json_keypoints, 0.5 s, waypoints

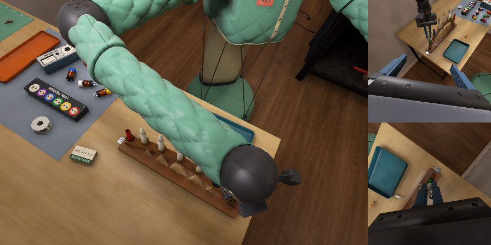R 834 -336 155, -3 26 -97, 99 14 0, 13. L 804 -61 335, 8 -78 -63, -95 13 -28, 110. Camera 916 -524 680, -48 14 -87, 17 98 7
{"right": {"points": [837.9, -367.1, 270.6, 817.6, -338.6, 154.7, 850.1, -334.2, 154.7]}, "left": {"points": [794.0, 32.1, 409.9, 741.7, -52.8, 316.7, 865.4, -69.3, 353.0]}}

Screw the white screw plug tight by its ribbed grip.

{"right": {"points": [838.1, -367.0, 260.6, 819.0, -338.4, 144.7, 848.7, -334.3, 144.7]}, "left": {"points": [794.1, 32.5, 409.7, 741.9, -52.4, 316.4, 865.6, -68.9, 352.8]}}
